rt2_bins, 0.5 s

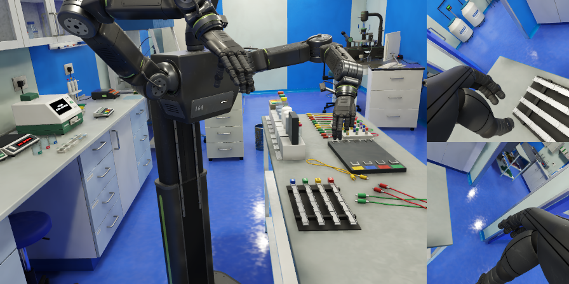R 507 -274 483, 0 0 -100, 100 0 0, 81, tips 13 -10 103, 18 89 104, 3 90 105, -11 90 102, -24 88 86. L 504 178 257, 0 0 -100, -41 91 0, 29, tips 13 -19 104, 20 -60 105, 5 -60 105, -8 -34 55, -18 -33 50. Base. Camera 1050 -807 614, -72 62 -32, 67 74 -6

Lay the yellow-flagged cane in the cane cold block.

0 128 128 128 128 128 128 0 128 128 128 128 128 128 128 128 128 128 128 128 128 128 128 121 126 87 128 128 54 163 128 128 128 128 128 128 128 128 128 128 128 128 128 128 128 128 128 128
